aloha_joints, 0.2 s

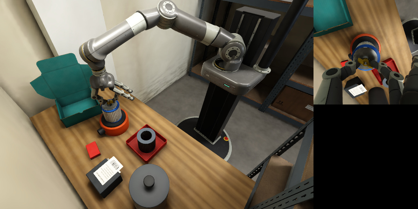R joints 54 66 63 67 152 -93 58, 689 -279 225, -1 0 -100, -89 45 1, 28, tips 0 -27 176, 30 124 157, 0 24 178, -30 125 157. Torso joints 839. Base. Camera 885 342 811, -46 -52 -72, -76 65 1
[0.937, 1.144, 1.092, 1.170, 2.646, -1.615, 1.004, 0.18, 0.000, -0.027, 0.176, 0.030, 0.124, 0.157, 0.000, 0.024, 0.178, -0.030, 0.125, 0.157, 0.839, 0.000, 0.000, 0.000]

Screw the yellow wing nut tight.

[0.938, 1.140, 1.087, 1.174, 2.646, -1.607, 1.027, 0.38, 0.000, -0.044, 0.176, 0.030, 0.125, 0.156, 0.000, 0.042, 0.178, -0.030, 0.125, 0.157, 0.839, 0.000, 0.000, 0.000]
